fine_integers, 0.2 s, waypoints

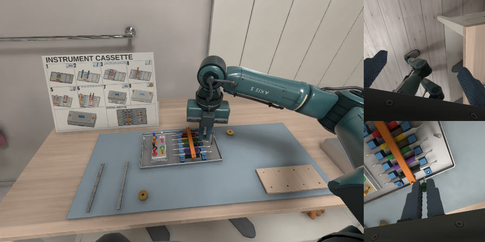R 429 -226 936, 0 -1 -100, -43 -90 1, 9. L 287 423 982, 0 1 -100, 79 -62 0, 110. Base. Camera 109 -30 1311, 71 -27 -65, -35 -94 0
42934,-22575,93612,30568,-6988,52,868,28721,42285,98209,-28194,-13688,-137,11000,0,0,0

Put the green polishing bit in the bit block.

46143,-16849,94112,30966,-5392,211,0,28698,42291,98180,-28204,-13694,-130,11000,0,8,1
